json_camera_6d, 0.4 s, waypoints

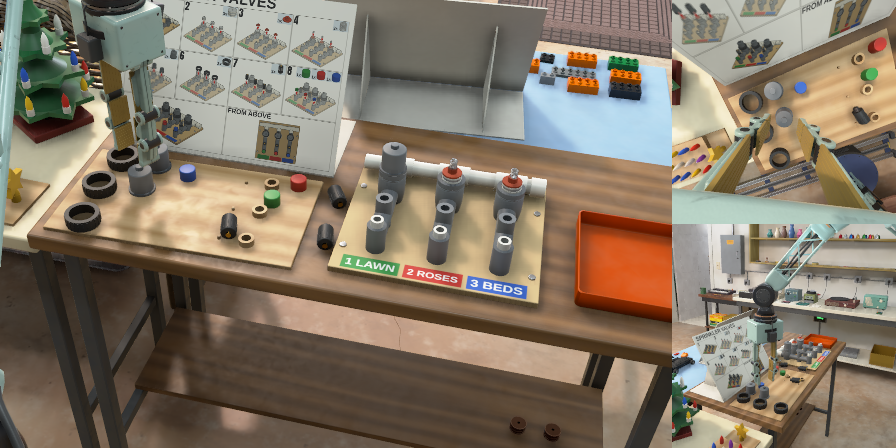R -324 -132 1347, -3 77 64, 73 45 -51, 53. Base. Camera 1662, 3 -77 -63
{"arm": {"position": [-0.324, -0.132, 1.347], "rotation": [0.682, -0.451, 0.576, 0.731, 0.449, -0.514], "gripper": 0.053}, "base": [0.000, 0.000, 0.000]}

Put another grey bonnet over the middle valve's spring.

{"arm": {"position": [-0.325, -0.091, 1.381], "rotation": [0.682, -0.450, 0.576, 0.731, 0.449, -0.514], "gripper": 0.053}, "base": [0.000, 0.000, 0.000]}
